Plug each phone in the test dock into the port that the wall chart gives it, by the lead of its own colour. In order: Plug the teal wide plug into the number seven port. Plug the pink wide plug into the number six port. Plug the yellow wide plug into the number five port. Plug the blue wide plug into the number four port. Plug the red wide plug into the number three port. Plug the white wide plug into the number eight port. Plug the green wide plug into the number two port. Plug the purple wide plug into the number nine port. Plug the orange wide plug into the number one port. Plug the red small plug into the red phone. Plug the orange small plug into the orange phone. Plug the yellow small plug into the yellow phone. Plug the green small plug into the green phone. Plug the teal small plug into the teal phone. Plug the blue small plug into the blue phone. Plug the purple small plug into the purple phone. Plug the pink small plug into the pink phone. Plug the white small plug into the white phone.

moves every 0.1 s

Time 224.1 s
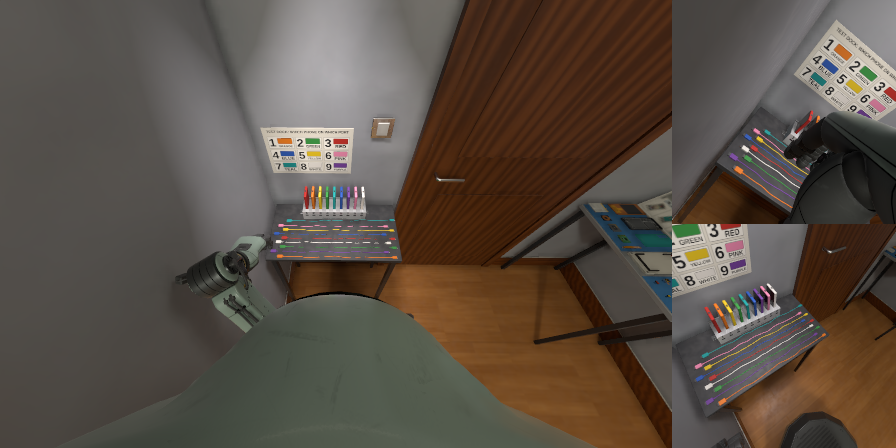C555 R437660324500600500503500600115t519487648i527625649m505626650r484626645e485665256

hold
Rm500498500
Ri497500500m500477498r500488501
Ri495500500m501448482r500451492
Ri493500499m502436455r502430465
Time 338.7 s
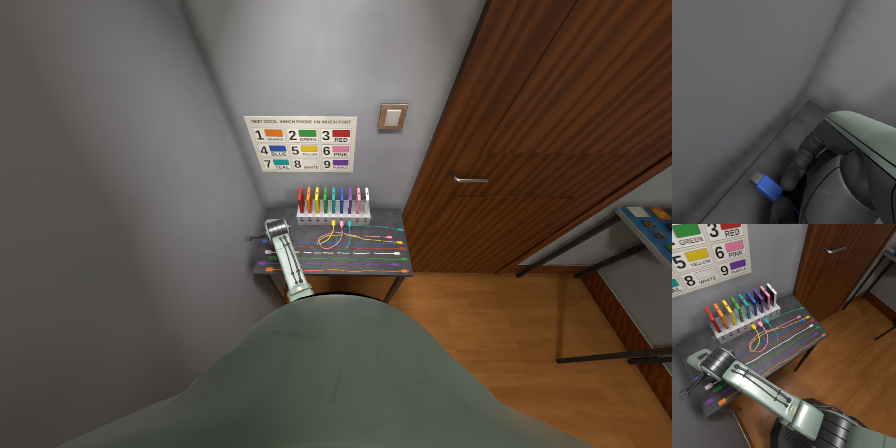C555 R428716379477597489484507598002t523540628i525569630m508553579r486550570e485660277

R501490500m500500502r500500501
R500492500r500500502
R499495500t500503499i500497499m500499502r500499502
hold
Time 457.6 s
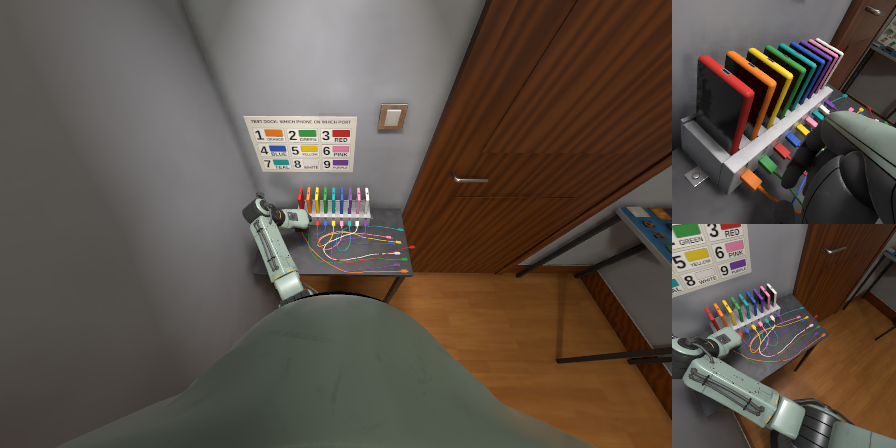C555 R459698386489597520595504530005t521539629i524573631m508554583r487549575e476655287

R526494485499484498500m500499506r500499505
R543498491500485498500m500500503r500500503
R551500495501486499500t501500500m500500502
R554502496501486499500m500500502r500500501
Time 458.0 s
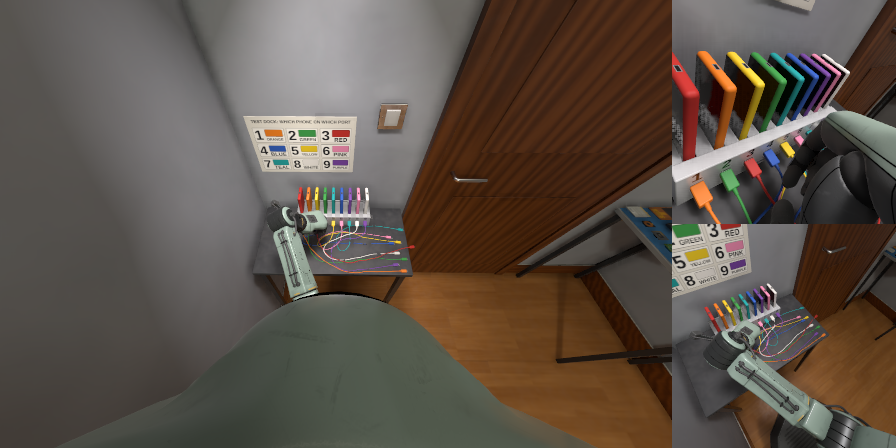C555 R478697382487598517586502551006t522538628i524574630m508553588r487549579e487661275

R553502495501486498500
R553501495501487498500
R554501495501487498500
R554501495501487498500
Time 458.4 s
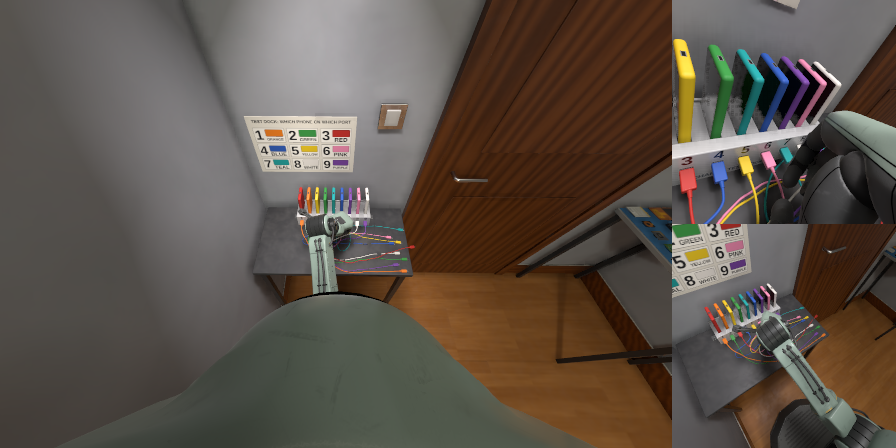C555 R502698379486598515573500568006t522539628i524574630m508553589r487548579e496665265

R554501495501487498500
R553501496501487498500
R553501496501487498500
R553501496501486498500
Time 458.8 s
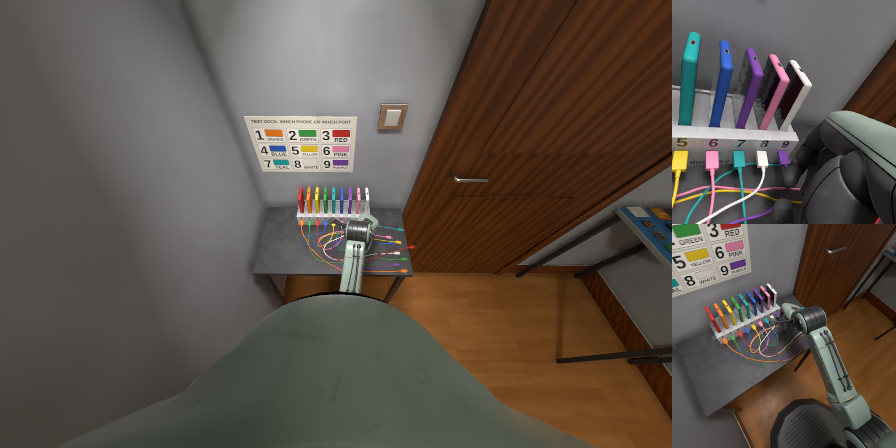C555 R526698377485598513557498582006t522539628i524574630m508553589r487548579e502665261

R553501496501486498500
R554501496501487498500
R554501495501487497500
R553501495501487497500
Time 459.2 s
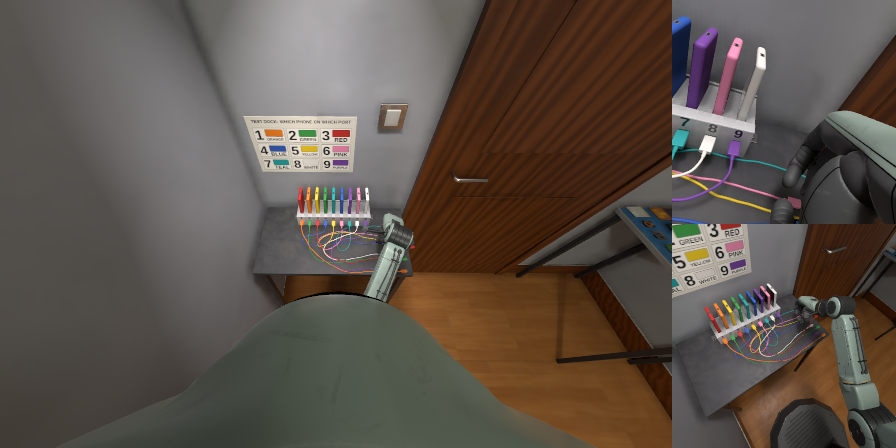C555 R549699375485598511539495592006t522539628i524574630m508553589r487548579e509664265

R553500496501487498500
R553500496501486498500
R553501495500486498500
R553501495500487498500
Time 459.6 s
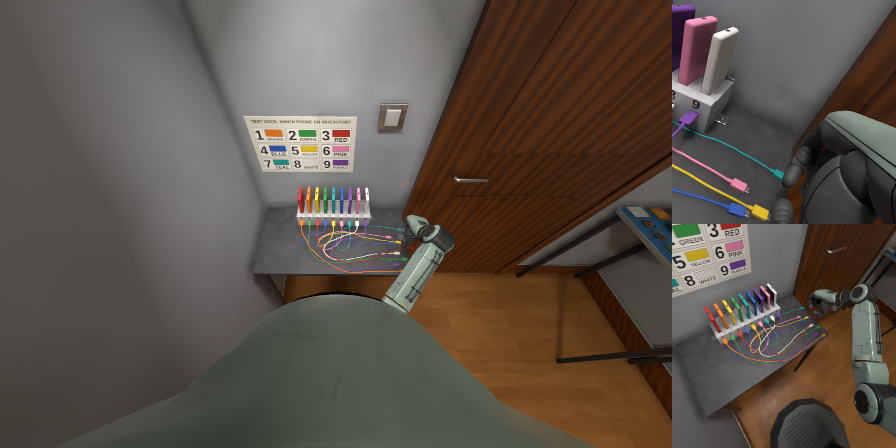C555 R573699372485599509518494598006t522539628i524574630m508553589r487548579e522660272

R551503496501488498500
R541511497500490498500
R530520497500492499500
R516526499
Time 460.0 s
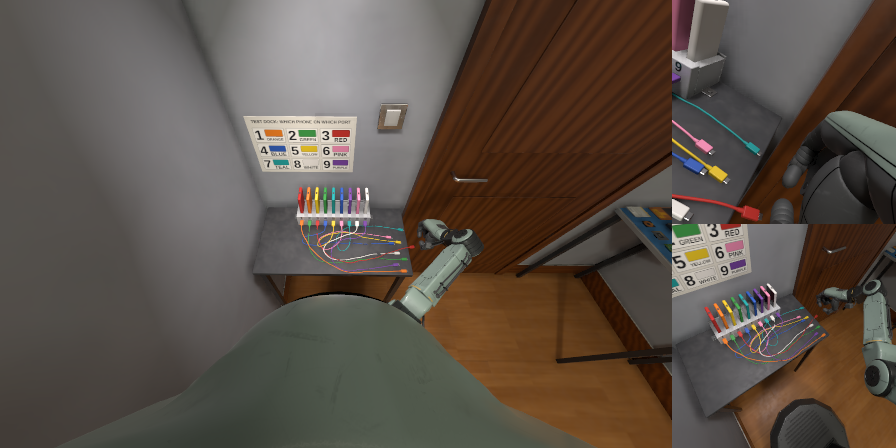C555 R589705371485599507503493600006t522539628i524574630m508553589r487548579e537653279

R504527500
R499518499
hold
R499500500500500499500
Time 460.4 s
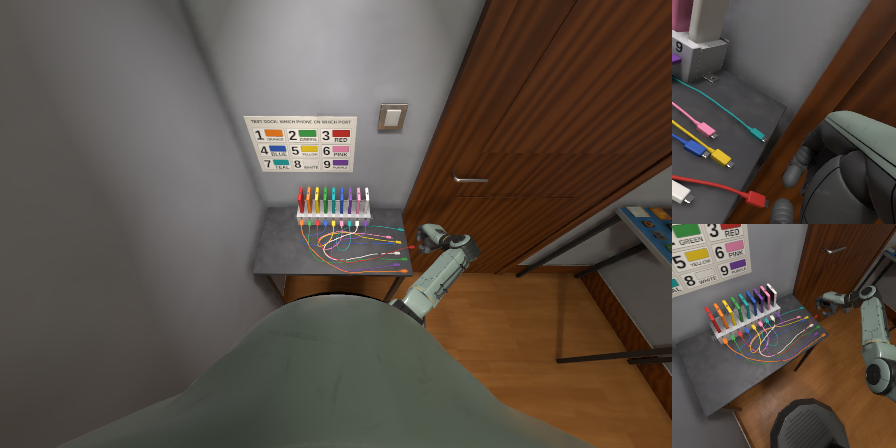C555 R590711371486599507504493600006t522539628i524574630m508553589r487548579e538652279

hold
R500501500500500499500t500499500i500501500
R498501500502499494500
R496502500503498488500
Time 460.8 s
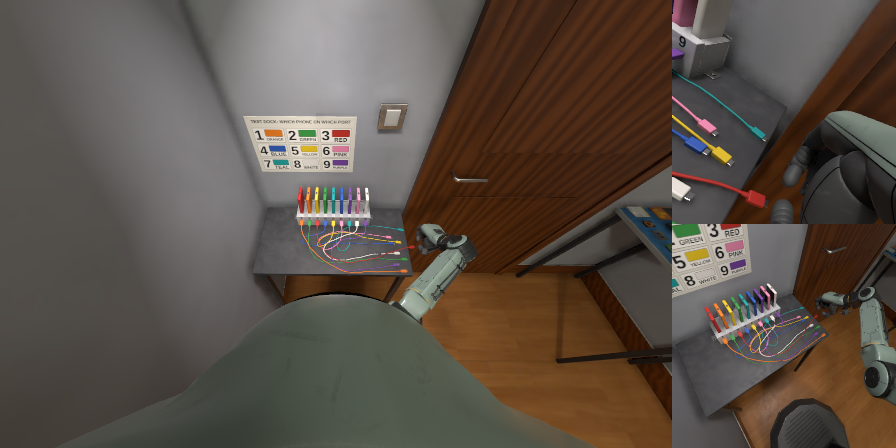C555 R589712371492599509502491600007t522538628i524575630m508553589r487548579e536653278

R495502500503498484500
R495502500503498483500
R495503500504497483500
R495503500504497484500
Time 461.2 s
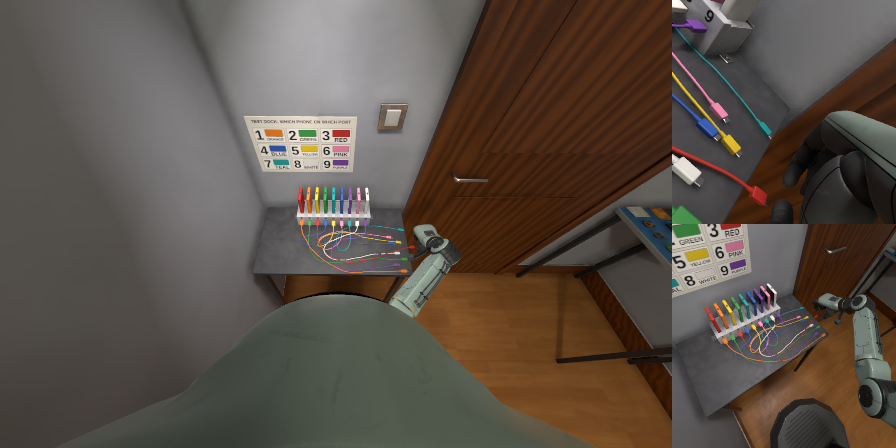C555 R589713371517598514495487599007t522538628i524575630m508553589r487548579e526659272

R495503500504497483500
R495503500504497483500
R494503500504498484500
R495503500504498484500
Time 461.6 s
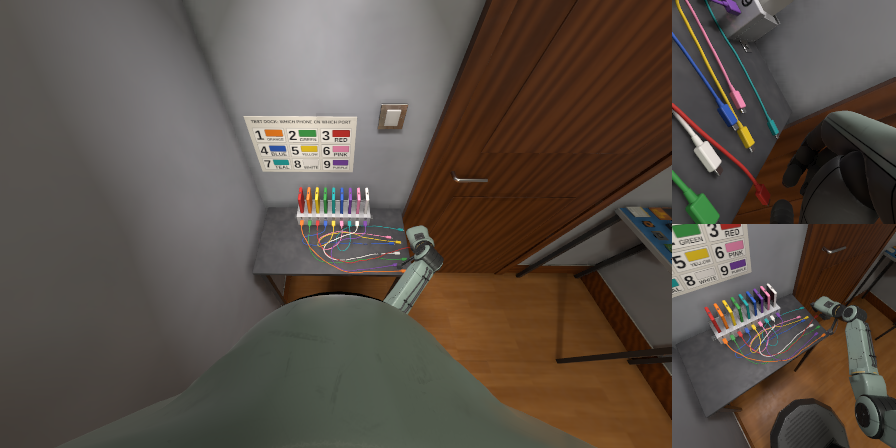C555 R587714372540589520488483598007t522538628i524575630m508553589r487548579e518663266

R495504500503497483500
R495504499503497483500
R495503499504497484500
R495503500504498485500
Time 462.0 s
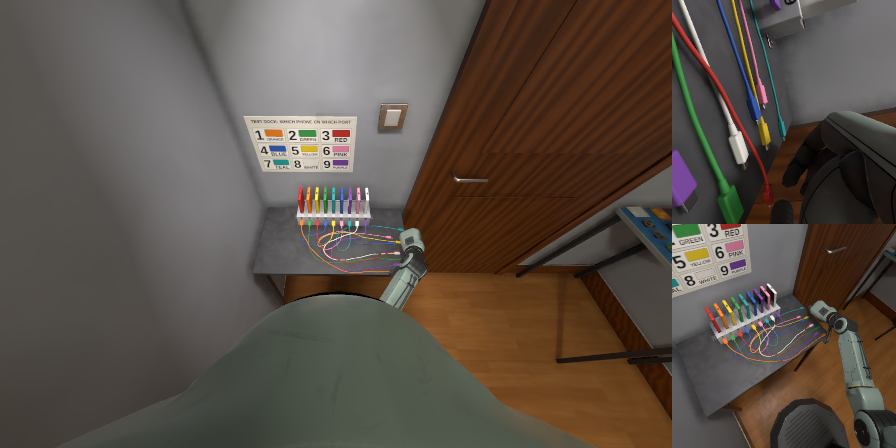C555 R586715372560576526479483596007t522538628i524575630m508553589r487548579e511665260

R496506500503498488500
R498509500502499492500
R499509500501499496500
R499509500
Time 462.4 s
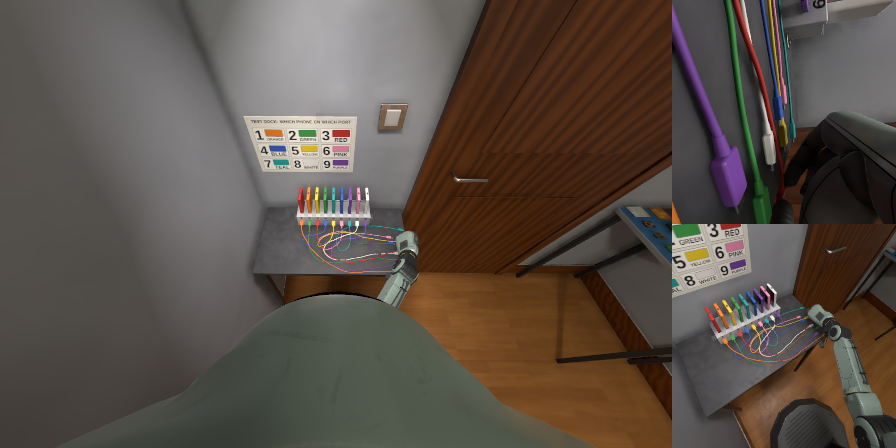C555 R585718372567568529476483596007t522538628i524575630m508553589r487548579e508665258

R500506500
hold
hold
Rt500502500i500499500
Rt500505500i501495500
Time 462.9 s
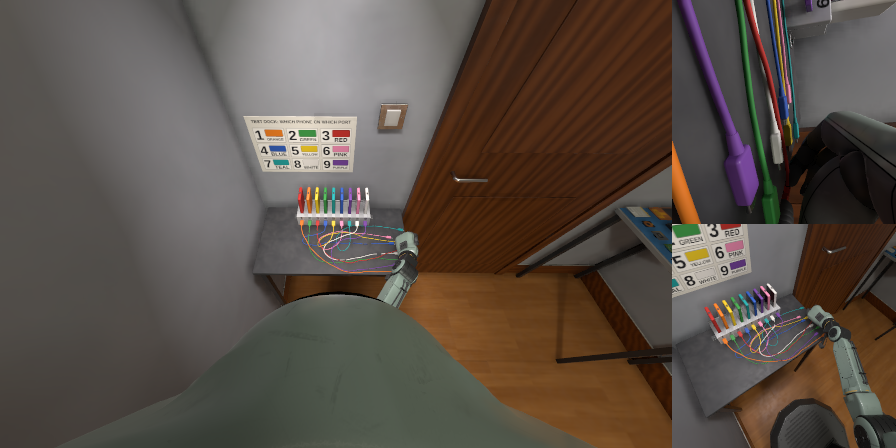C555 R586719372567568529476483596006t522539629i524575630m508553589r487548579e509665258

hold
Ri501495500
Rt500502500i501495500
Rt500499499i500499499
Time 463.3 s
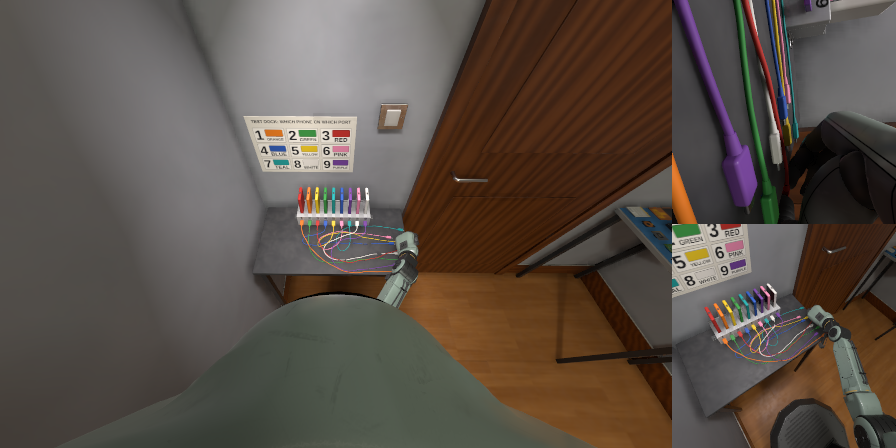C555 R586719372567568529476483596001t522542629i524571632m508553589r487548579e509665258

Rt500501499i500497498m500500497r500501498
Rt500501498m500499496r500500496
Rt501503499i501496499
Rm500500496r500500497
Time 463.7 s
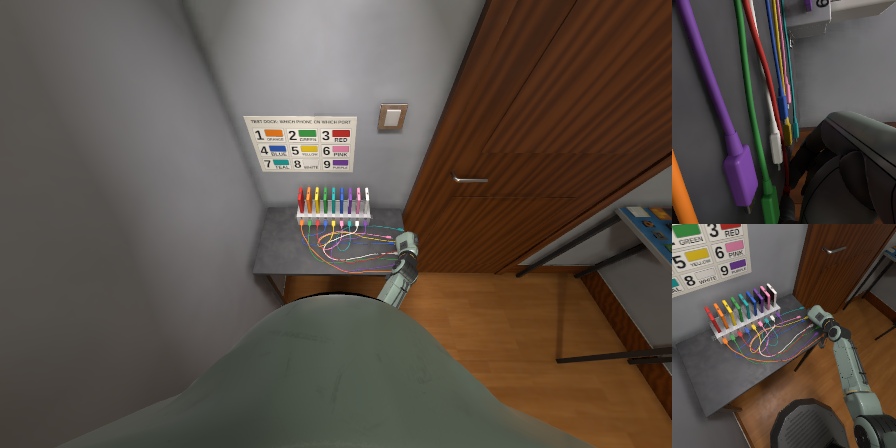C555 R586719372567568529476483596000t522542628i524570631m508552586r487548576e509665258

Rm500500496r500500497
Rm500500496r500500497
Rt500503499i501496498m500500496r500501497
Rr500501497
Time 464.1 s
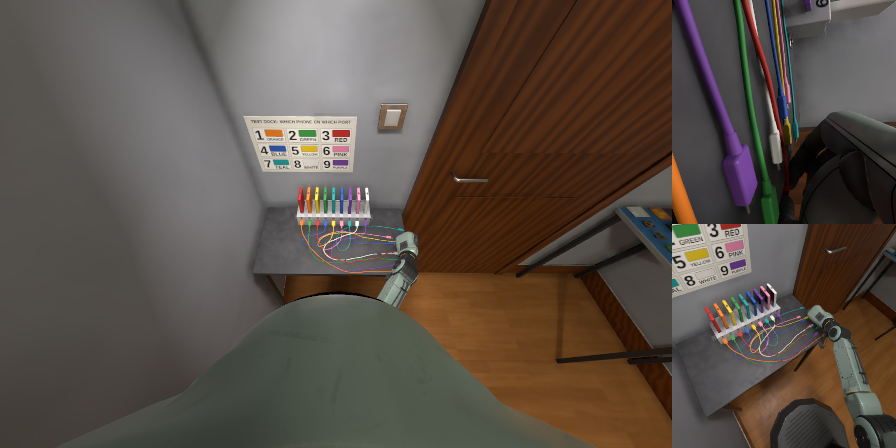C555 R586719372567568529476483596000t523542628i524570631m508552580r487549572e509665258

Rm500501497
Rt501504499i501494498m500501499r500501498
Rt501510496i502489495r500501500
R499500500t502516492i503484491r500501499
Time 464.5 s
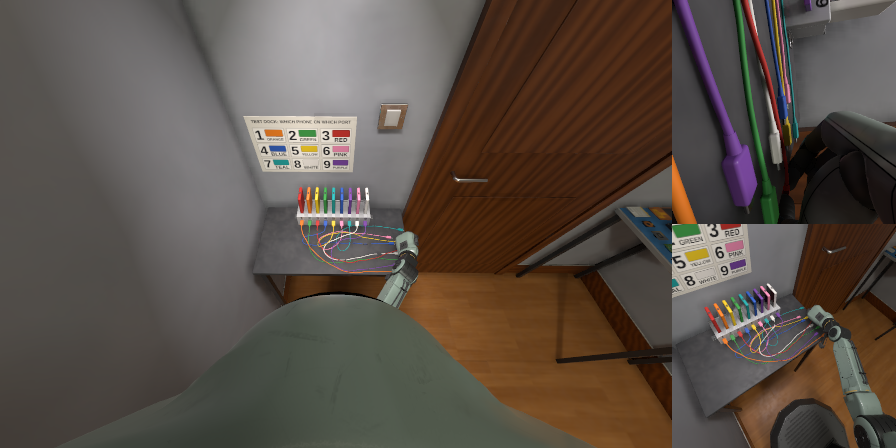C555 R586719372567568529476483596000t522543628i524570631m508553579r487550570e509665258

R500495500t502517491i503483490m500500499r500501499
R501489499i503482489m500500498r500501498
R500481499500501500500t502515492i502484490r500501498
R498474500500501502500t502511495i500488493m500501497r500501498
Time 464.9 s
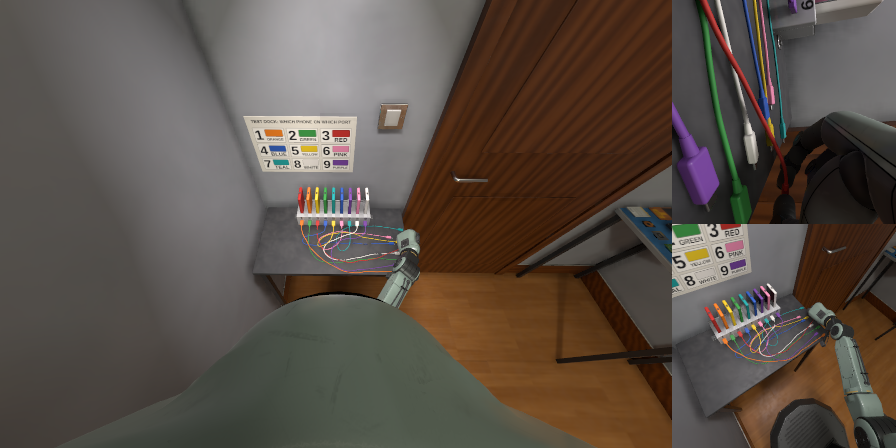C555 R585713372567569529477483596000t522544628i530569631m508553577r487552568e508665257

R495467501498501508500t501507497i497492495
R492461501497502514500t502508497i496491495
R489458501497503517500t503510496i500489494
R485458502496503518500t503513494i503488493m500500501
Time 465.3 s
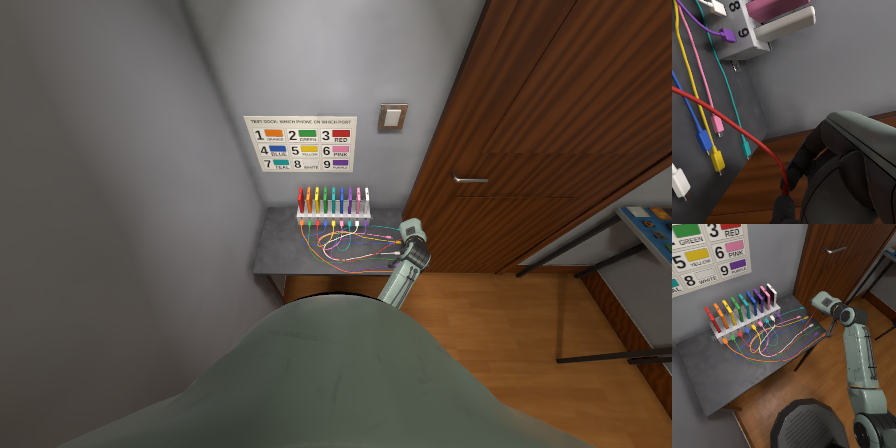C555 R580696372551582524483482597000t522543628i524569631m508554575r487552567e510665259

R477460505496502518500t503514493i503486492
R469465507497502518500t503516492i503484491
R462472509497503517500t502517491i502483489
R456478511497502515500t503517491
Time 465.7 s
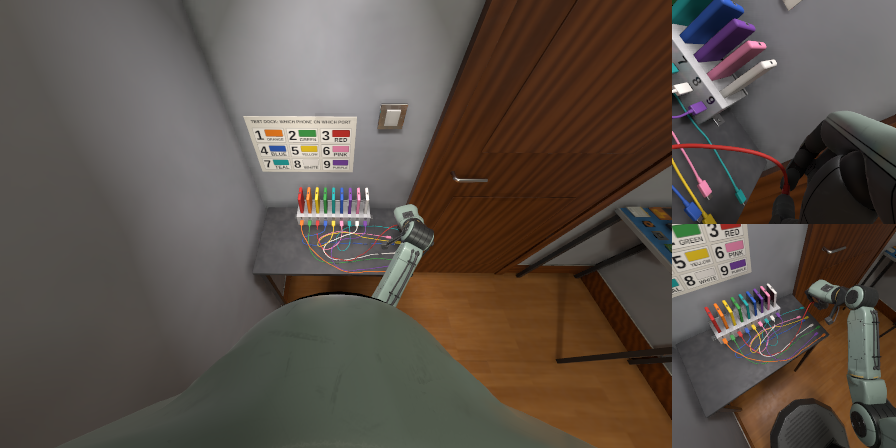C555 R565683375530594519491483598000t522544628i525569631m508554576r487552567e513664266

R452483512497501513500
R451486512497501512500
R451487512498502512500
R451488513498502512500
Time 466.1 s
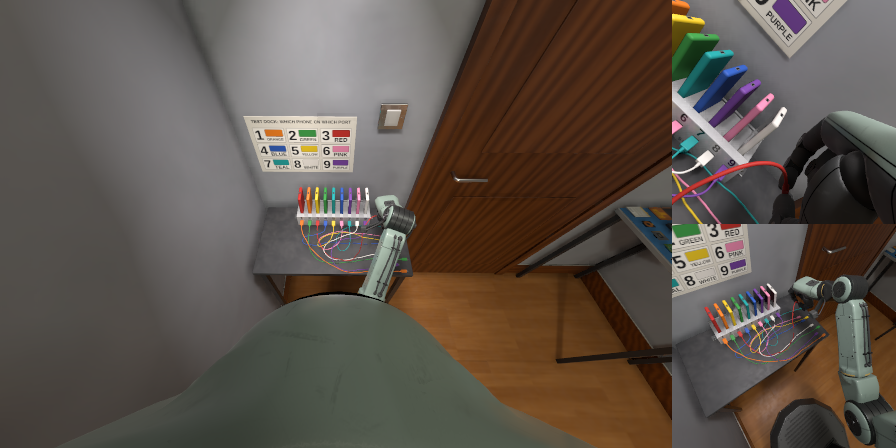C555 R543677380513598515497485599000t523544628i526569631m508554576r487552567e511663270

R451488512498501511500
R452488512498501511500
R452489512498501512500
R452489512498501512500
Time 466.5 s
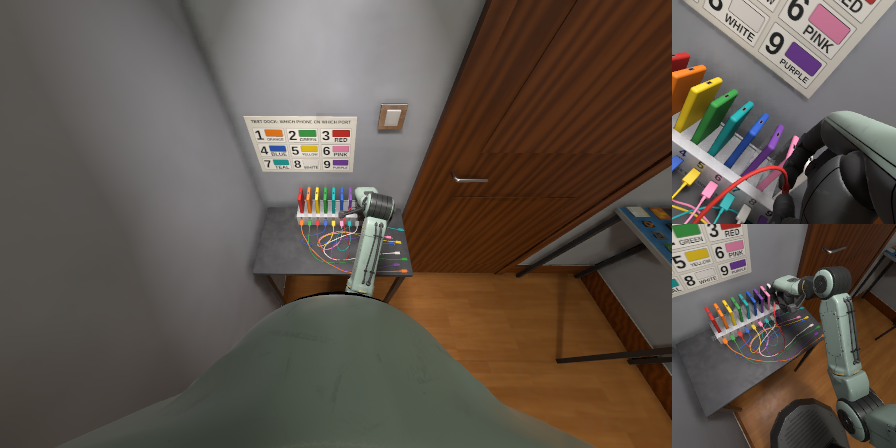C555 R520672385497599512501488599000t523544628i526569630m508554576r487552567e508661276

R452488512498501511500
R452488512498501511500
R451489512498501511500
R451488512498502511500
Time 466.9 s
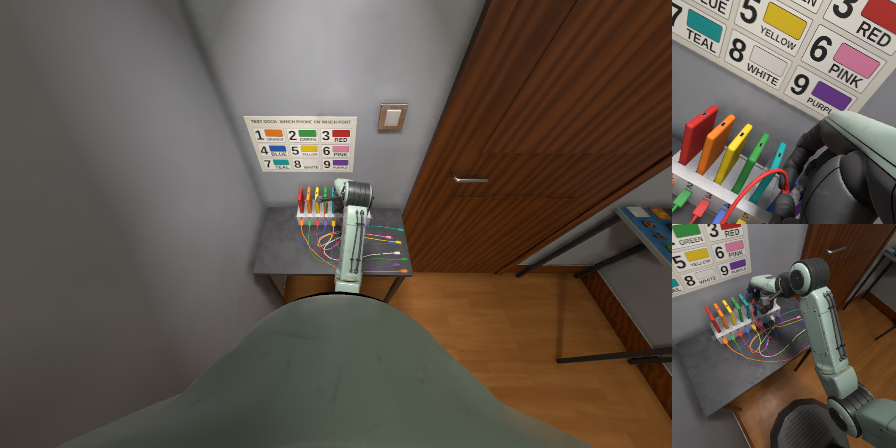C555 R498666391481598509505492600000t523544628i526569630m508554576r487552567e504659282

R452488511498502512500
R452488512499501512500
R453491514499501511500
R455493518498501511500
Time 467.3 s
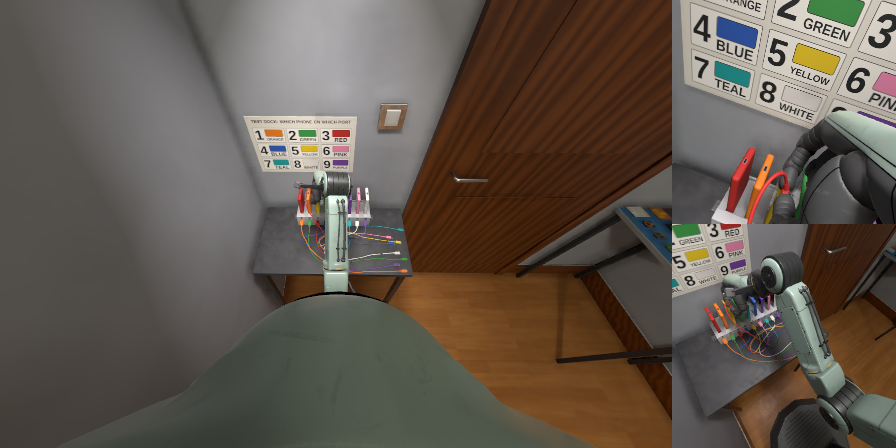C555 R476662397465593507508496600000t523544628i526569631m508554576r487552567e499657289

R462499521498501510500
R469504525499502508500
R476509528500502507500
R481513529500501506500
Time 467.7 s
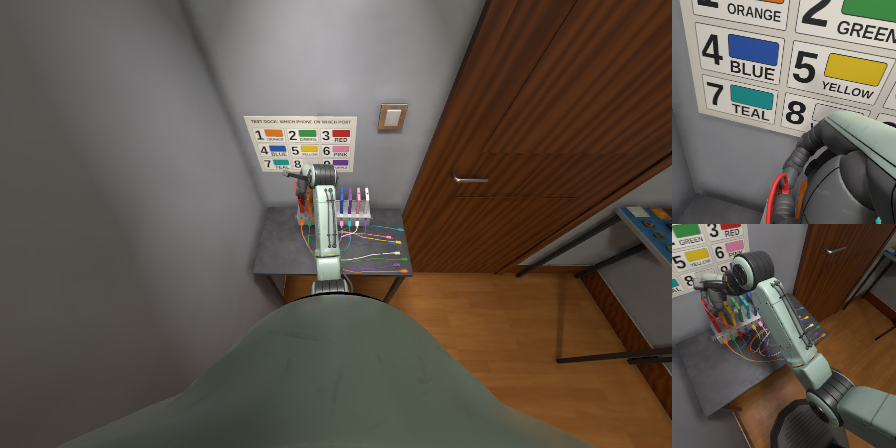C555 R462664408454589505511500599000t523544628i527569631m508554576r487552567e495653296

R486516525500501505500
R490518520500501504500
R493520511
R496519504
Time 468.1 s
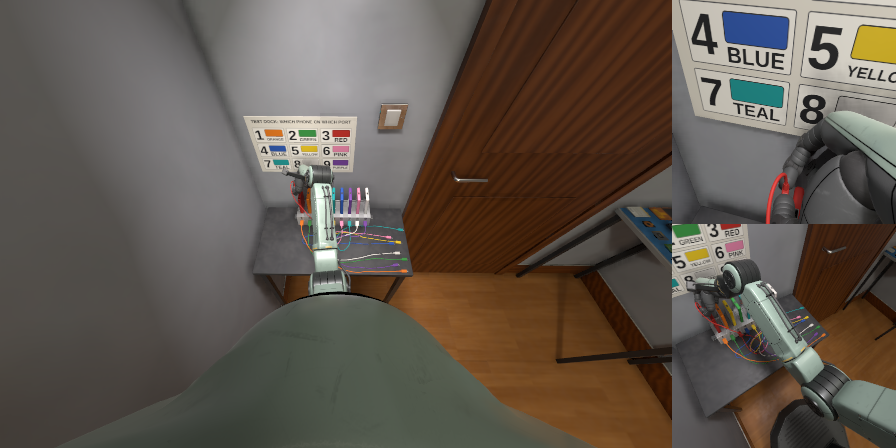C555 R458672415450587504511501599000t523544628i527569631m508554576r487552567e494650301

R499513500
Rt502516492i501484491
R501500500501500500500t501511494i500487493m500500499
Rt501508497i500491496r500500499
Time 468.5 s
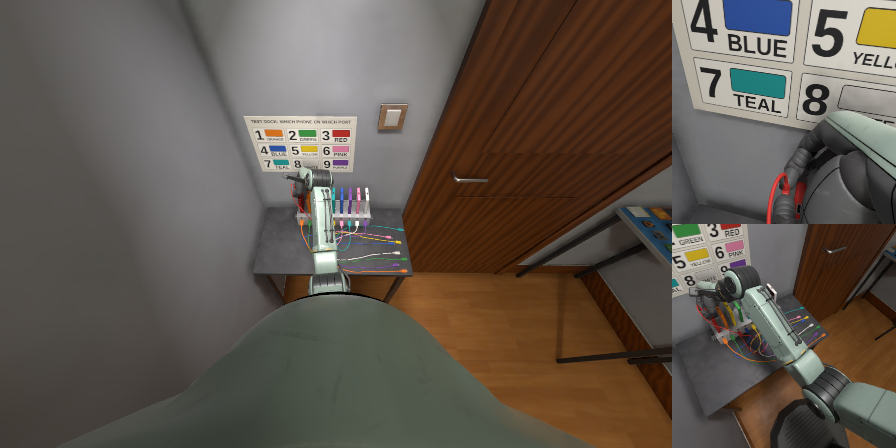C555 R457674416450587506511500599000t522543628i524569631m508554575r487552567e494650300

R502500500
R506500500501504501500
R510500501502507503500r500500501
R510502501502506503500
